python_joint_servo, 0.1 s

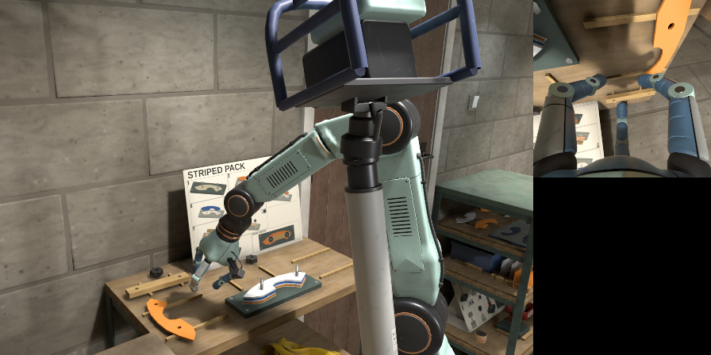R joints -16 -4 122 -8 23 -25, 437 123 936, 44 12 -89, 59 71 38, 51, tips 0 -34 147, 29 17 146, -29 17 147. Torso joints 140. Base. Camera -340 768 1480, 64 -72 -27, -74 -67 2
arm.servo_j([-0.283, -0.065, 2.136, -0.146, 0.410, -0.441])
arm.gripper.move(0.051)
arm.move_thumb(0.000, -0.034, 0.147)
arm.move_index(0.029, 0.017, 0.146)
arm.move_middle(-0.029, 0.017, 0.147)
torso.move(0.140)
base.move(0.000, 0.000, 0.000)

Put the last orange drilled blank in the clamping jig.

arm.servo_j([-0.376, 0.118, 1.894, -0.115, 0.671, -0.660])
